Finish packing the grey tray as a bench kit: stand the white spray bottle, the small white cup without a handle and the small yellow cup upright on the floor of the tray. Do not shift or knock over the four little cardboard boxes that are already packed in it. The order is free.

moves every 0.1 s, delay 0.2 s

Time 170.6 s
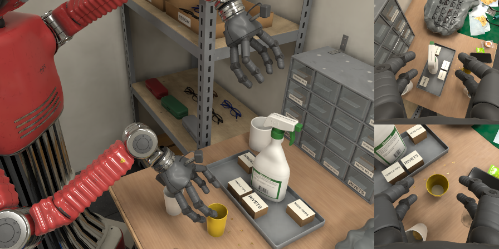C536 R513667402567573490486500401078t518453647i518547647m482547647r482453647e408658373 L546598440549577458434501425074t518545646i518455647m482455646r482545646e463563526

R502505499t500505500i500495500m500495500r500505500
R505513499500501499500t500508500i500492500m500492500r500508500
R507519499t500510500i500490500m500490500r500510500
R508522499t500511500i500489500m500489500r500511500
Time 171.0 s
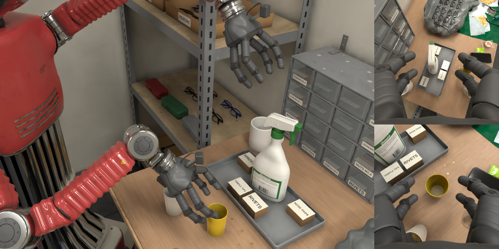C536 R514669401567573490486500401072t518456647i518544647m482544647r482456647e408658373 L546598440549577458434501425074t518545646i518455647m482455646r482545646e463563526

R507519499t500511500i500488500m500488500r500512500
R505514500t500511500i500488500m500488500r500512500
R503506500t500504499i500495499m500495499r500505499
Rt500507498i500491498m500491498r500509498
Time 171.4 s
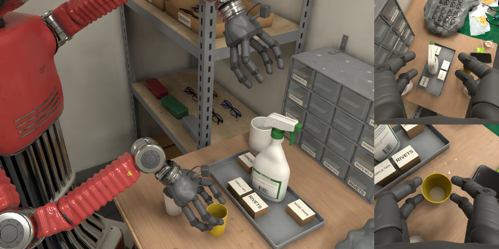C536 R517678401568573490485500401046t518469647i518532647m482532647r482469647e407661376 L546598440549577458434501425074t518545646i518455647m482455646r482545646e463563526

Rt500506498
Ri500493498
R499499500
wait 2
R499491500
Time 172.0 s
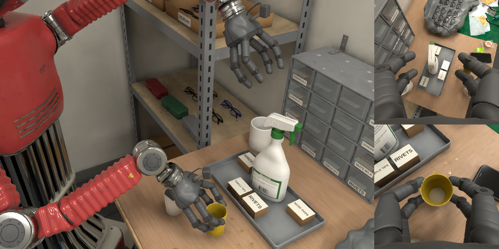C536 R518679401568573490485500401039t519473646i518528646m482529646r482472646e407662377 L546598440549577458434501425074t518545646i518455647m482455646r482545646e463563526

R500483500e505492496
R506473500500499500500
R514468501
R527471502
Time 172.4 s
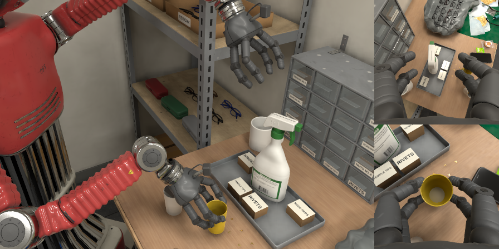C536 R518675401568573490485500401039t519473646i518528646m482529646r482472646e408660376 L546598440549577458434501425074t518545646i518455647m482455646r482545646e463563526

R538479503500499500500
R545487503500499500500
R546494502500499501500e531473525
R545498502e529471527
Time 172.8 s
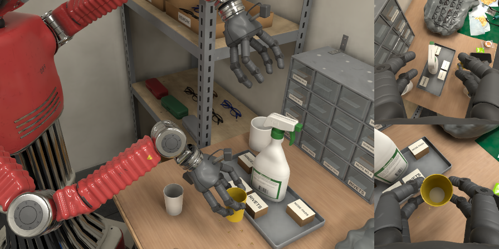C536 R532665401567573491487500401039t519473646i518528646m482529646r482472646e418652381 L546598440549577458434501425074t518545646i518455647m482455646r482545646e463563526

R542499502500499500500
R537501502
R532502502500499499500
R522505501
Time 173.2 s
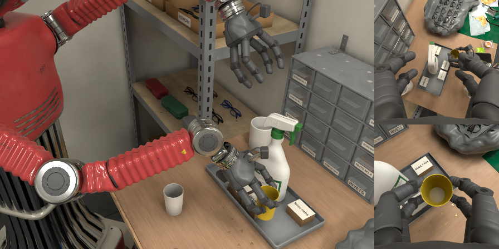C536 R551665402566575493488500401039t519473646i518528646m482529646r482472646e432640393 L546598440549577458434501425074t518545646i518455647m482455646r482545646e463563526

R512507501
R504505500
R501501500
hold
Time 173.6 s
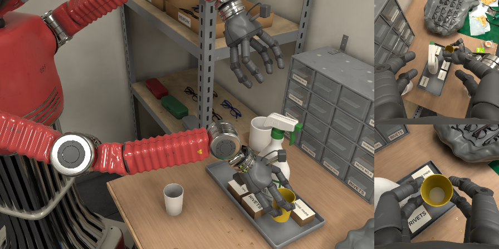C536 R560668403566574493489501401039t519473646i518528646m482529646r482472646e438630404 L546598440549577458434501425074t518545646i518455647m482455646r482545646e463563526

hold
R499507500
R499515500
R499519500
R500518500
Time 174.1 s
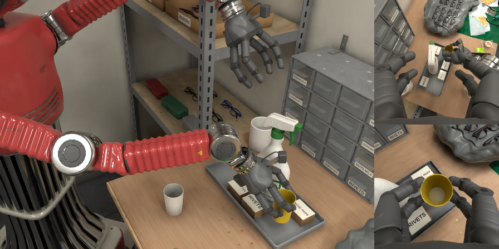C536 R560669403567574493489500401039t519473646i518528646m482529646r482472646e439630405 L546598440549577458434501425074t518545646i518455647m482455646r482545646e463563526

R500513501
R499507501
R498502500
hold
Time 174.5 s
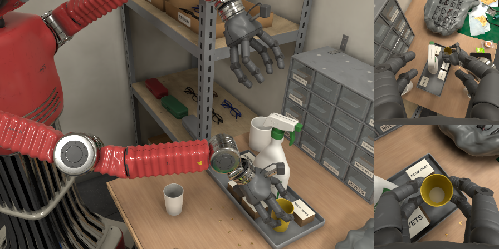C536 R560678403567574493489501401039t519473646i518528646m482529646r482472646e439632407 L546598440549577458434501425074t518545646i518455647m482455646r482545646e463563526

hold
hold
Rt500503500i500496500m500494499r500505499
R499498500t500501500i500498500m500498500r500502500
Rt500499500i500501500m500501500r500499500
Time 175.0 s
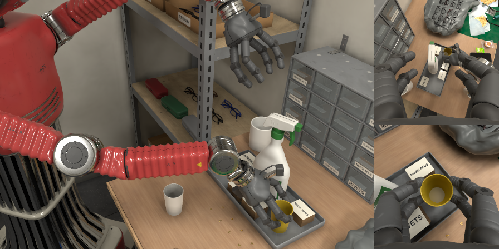C536 R560678403567574493489501401039t519473646i518528646m482529646r482472646e438633407 L546598440549577458434501425074t518545646i518455647m482455646r482545646e463563526

hold
R500498500t500499500i500501500m500501500r500499500
Ri500501500m500501500r500499500
Rt500497500i500503500m500503500r500497500
R498496501t500493500i500507500m500507500r500493500
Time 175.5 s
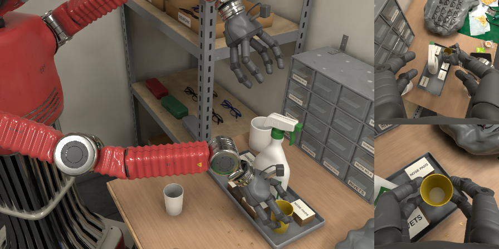C536 R560678403567574493489500401043t519471647i518530646m482530647r482470646e439632407 L546598440549577458434501425074t518545646i518455647m482455646r482545646e463563526

R495488501t500490500i500510500m500510500r500490500
R491480501t500489500i500512500m500511500r500489500
R483475503500499501500t500489500i500512500m500511500r500488500
R476473504t500492500i500508500r500492500e486514472
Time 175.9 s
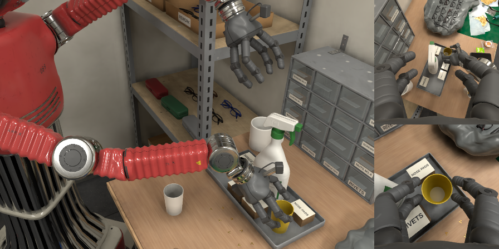C536 R559675403567574493489500401058t519463647i518537646m482538647r482463647e438633405 L546598440548577458434501425074t518545646i518455647m482455646r482545646e463563526

R471473505
R463480507500499501500
R457487509
R452492510500499501500
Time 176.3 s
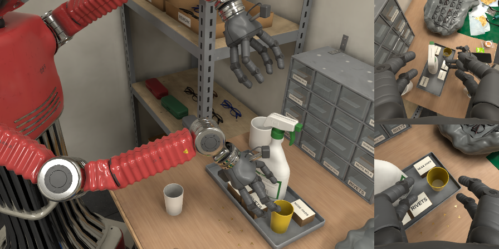C536 R548665405566575493490500401077t519453647i518546646m482546647r482454647e432639394 L546598440548577458434501425074t518545646i518455647m482455646r482545646e463563526

R444495512500498501500e472523474
R438498514500498502500e469522474
R437499514e470520478
R437499514501499502500e471519481
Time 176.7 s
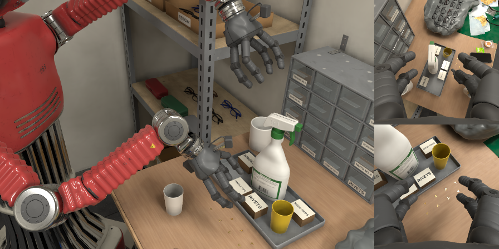C536 R526662409566575494492499400077t519453647i518547646m482547647r482453647e421650383 L546598440548577458434501425074t518545646i518455647m482455646r482545646e463563526

R437499513501498502500e472516484
R441501512e474514487
R449503511500499502500e478511490
R461507509500499503500
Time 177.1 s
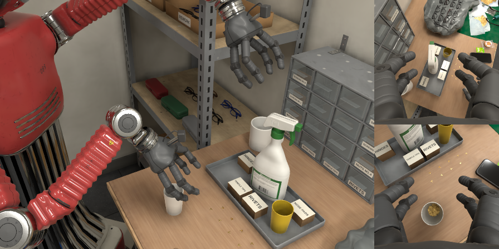C536 R499662415565576496494500400078t519453647i518547646m482547647r482453647e408659374 L546598440548577458434501425074t518545646i518455647m482455646r482545646e463563526

R479510506500499502500
R490511504
hold
hold
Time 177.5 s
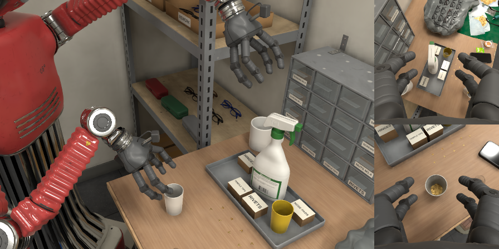C536 R485666418563577497495499400078t519453647i518547646m482547647r482453647e400663371 L546598440548577458434501425074t518545646i518455647m482455646r482545646e463563526

hold
hold
R503506500t500503500i500496500m500497500r500503500
R506514500501499500500t500507500i500493500m500493500r500507500
R508520500t500510500i500490500m500490500r500510500
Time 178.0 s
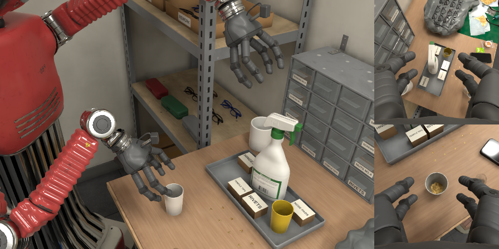C536 R485667419563578497495499400078t519453647i518547646m482547647r482453647e399664371 L546598440549577458434501425074t518545646i518455647m482455646r482545646e463563526

R508522500t500511500i500489500m500489500r500511500
R507519501t500511500i500488500m500488500r500512500
R506514500t500511500i500488500m500488500r500512500
R503507500t500502500i500497500m500497500r500503500
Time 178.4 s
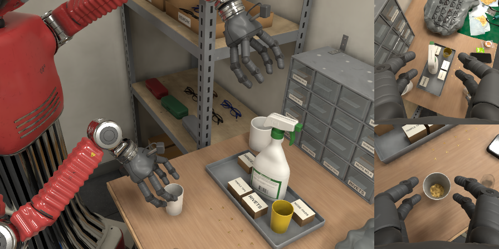C536 R488675418563578498496500400058t519463647i518537646m482538647r482462647e397667372 L546598440549577458434501425074t518545646i518455647m482455646r482545646e463563526

R500501500500500500500t500505499i500493499m500493499r500507499
Rt500505498i500493498m500493498r500507498
Rt500507498i500491498m500491498r500509498
Rt500506499
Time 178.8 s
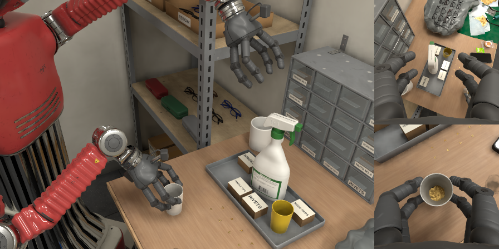C536 R490679418563578498496500400043t519470647i518529646m482529647r482471647e396668373 L546598440549577458434501425074t518545646i518455647m482455646r482545646e463563526

hold
hold
R499490501e504495497
R500481501
R506472505500499500500
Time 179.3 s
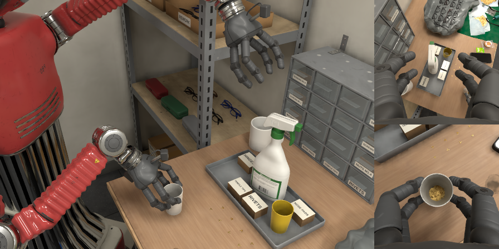C536 R490679418563578498496500400039t519473646i518528646m482528646r482473646e396668373 L546598440549577458434501425074t518545646i518455647m482455646r482545646e463563526

R512468511500497500500
R523472520500496500500
R531481526500496500500
R535490530500495501500e532486524
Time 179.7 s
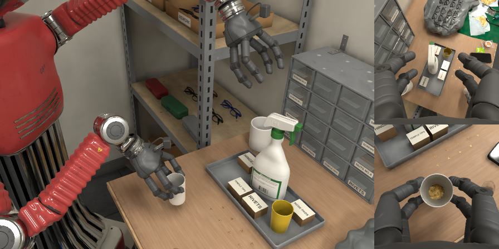C536 R493669421563578499498500400038t519473646i518528646m482527646r482473646e403664374 L546598440549577458434501425074t518545646i518455647m482455646r482545646e463563526

R536495531500495500500e529486525
R536497531500495500500e527488527
R535499531500495500500e525488528
R536499531500495500500
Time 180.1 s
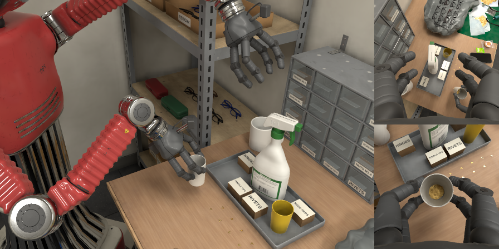C536 R508665433562579503505500400038t519473646i518528646m482527646r482473646e417658385 L546598440549577458434501425074t518545646i518455647m482455646r482545646e463563526

R534500529500496499500
R531502526500496499500
R525504522500496500500
R516506514
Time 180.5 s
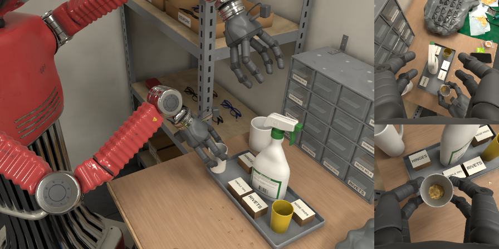C536 R523665446561579508512500401038t519473646i518528646m482527646r482473646e428652398 L546598440549577458434501425074t518545646i518455647m482455646r482545646e463563526

R508508508500498499500
R503505502
hold
hold
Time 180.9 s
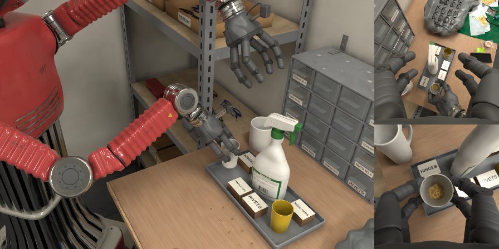C536 R531668453560579510516500401038t519473646i518528646m482527646r482473646e432649406 L546598440549577458434501425074t518545646i518455647m482455646r482545646e463563526

hold
hold
hold
hold
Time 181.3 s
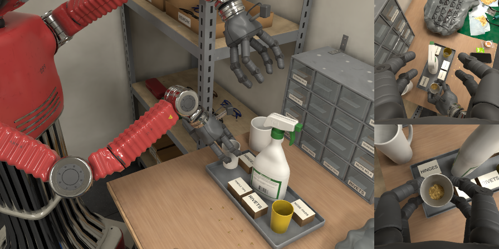C536 R532669454560579510517500401038t519473646i518528646m482527646r482473646e431649406 L546598440549577458434501425074t518545646i518455647m482455646r482545646e463563526

R499506500
R500515499
R500518499e496506498
R499517499
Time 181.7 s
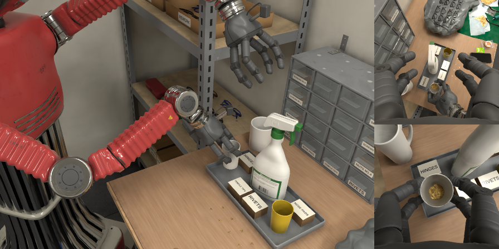C536 R532670454560579510517500401038t519473646i518528646m482527646r482473646e431650406 L546598440549577458434501425074t518545646i518455647m482455646r482545646e463563526

R499511500
R499507500
R499502500
R499500500
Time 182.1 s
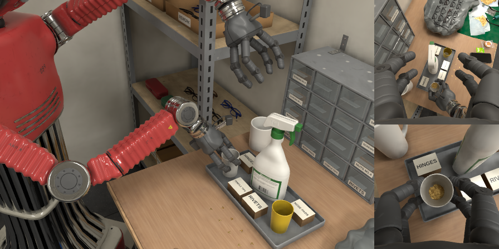C536 R532678453560579510517500401038t519473646i518528646m482527646r482473646e429653405 L546598440549577458434501425074t518545646i518455647m482455646r482545646e463563526

hold
hold
hold
hold
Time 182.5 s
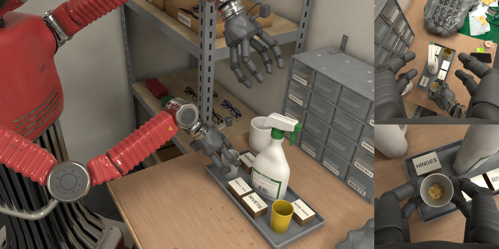C536 R532679453560579510517500401038t519473646i518528646m482527646r482473646e429653406 L546598440549577458434501425074t518545646i518455647m482455646r482545646e463563526

R499499500t500502499i500496499m500496499r500504499
R499498500t500499500i500499500m500499500r500501500
Ri500501500m500501500r500499500
hold
Rt500499500i500501500m500501500r500499500
Ri500501500m500502500r500499500
Rt500494500i500505500m500505500r500495500
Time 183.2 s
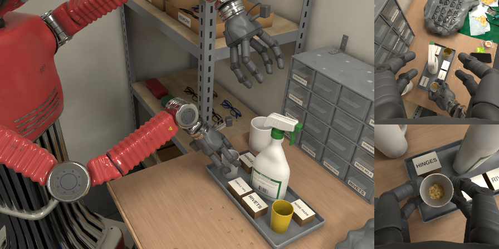C536 R532679453560579510517500401041t519472646i518529646m482529646r482471646e429653405 L546598440549577458434501425074t518545646i518455647m482455646r482545646e463563526

R499497500t500491500i500509500m500509500r500491500
R497492500t500489500i500511500m500511500r500489500
R494484499t500489500i500512500m500512500r500488500
R490473498t500489500i500512500m500512500r500488500
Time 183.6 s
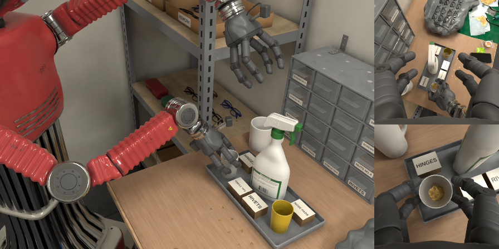C536 R532678453560579510517500401054t519465646i518535646m482535646r482465646e429653405 L546598440549577458434501425074t518545646i518455647m482455646r482545646e463563526

R488463498t500489500i500512500m500512500r500488500
R488457499t500491500i500509500m500509500r500491500e506485493
R489454499e508481494
R492458499e508482497
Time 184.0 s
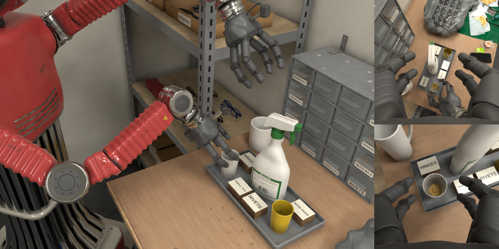C536 R528666452561579510517500401082t519451646i518549646m482549647r482451646e430651403 L546598440549577458434501425074t518545646i518455647m482455646r482545646e463563526

R494465499e508484500
R496473500m500501500r500499500e507487501
R498481500
R499491501
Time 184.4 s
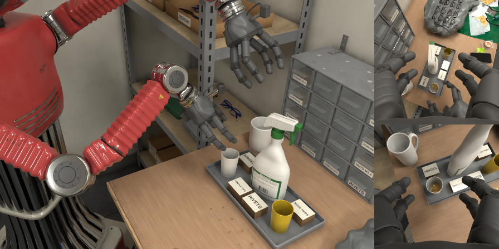C536 R525650452560579510517500401089t519447646i518552646m482552646r482448646e433643401 L546598440549577458434501425074t518545646i518455647m482455646r482545646e463563526

hold
R499498500
R499498500
hold
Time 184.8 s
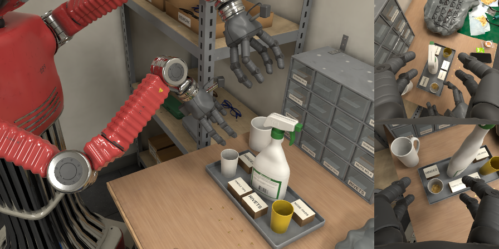C536 R525646452560579510517500401089t519447646i518552646m482553647r482447646e434641402 L546598440549577458434501425074t518545646i518455647m482455646r482545646e463563526

hold
hold
hold
hold
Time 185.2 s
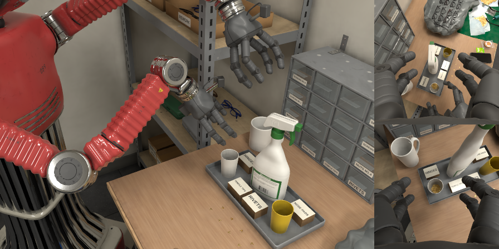C536 R525646452560579510517500401089t519447646i518552646m482553647r482447646e434641402 L546598440549577458434501425074t518545646i518455647m482455646r482545646e463563526

hold
hold
hold
hold
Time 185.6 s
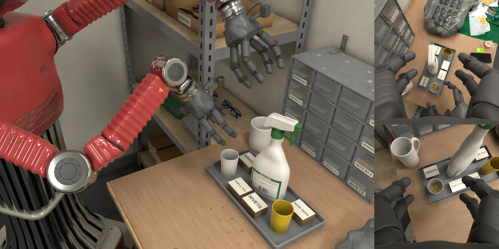C536 R525646452560579510517500401089t519447646i518552646m482553647r482447646e434641402 L546598440549577458434501425074t518545646i518455647m482455646r482545646e463563526

hold
hold
hold
hold
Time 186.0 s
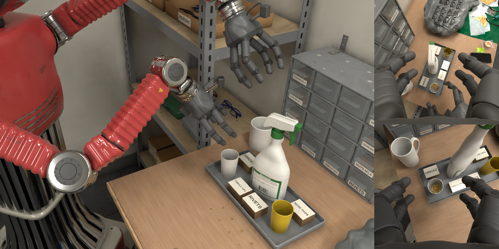C536 R525646452560579510517500401089t519447646i518552646m482553647r482447646e434641402 L546598440549577458434501425074t518545646i518455647m482455646r482545646e463563526

done
